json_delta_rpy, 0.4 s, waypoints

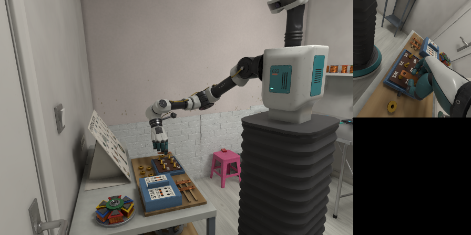R 369 -409 67, -4 2 -100, 35 94 1, 6, tips 18 32 107, 18 60 108, 6 45 63, -10 42 56, -22 42 51. Base. Camera 936 461 493, -58 -78 -23, -80 60 -3

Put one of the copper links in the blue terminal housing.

{"arm": {"position": {"x": 0.0, "y": -1.8, "z": -3.3}, "rotation": {"roll": 0.9, "pitch": 1.2, "yaw": 0.0}, "grip": 0.00, "thumb": {"thumb_x": 0.4, "thumb_y": 7.0, "thumb_z": -3.4}, "index": {"index_x": 1.1, "index_y": -6.8, "index_z": -3.3}, "middle": {"middle_x": 0.0, "middle_y": -0.8, "middle_z": 0.5}, "ring": {"ring_x": -0.2, "ring_y": 0.2, "ring_z": -0.2}, "little": {"little_x": 0.4, "little_y": 0.0, "little_z": -0.1}}, "base": {"forward": 0.0, "left": -0.1, "turn_left": 0.0}}
